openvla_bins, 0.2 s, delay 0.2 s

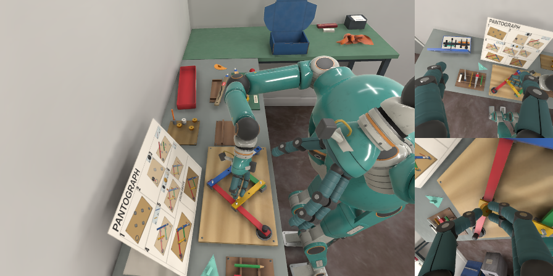R 100 188 868, -9 92 39, 51 -29 81, 9, tips 0 -11 144, 12 15 147, -12 16 146. L 144 78 453, -63 56 53, -6 -72 69, 126, tips 0 75 145, 12 -74 147, -12 -74 147. Base. Camera 809, -6 -73 -68

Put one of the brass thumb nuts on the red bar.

129 129 128 128 128 128 0 128 128 128 128 128 128 128 128 128 128 128 128 128 128 128 255 128 128 128 128 128 128 128 128 128 128 128 128
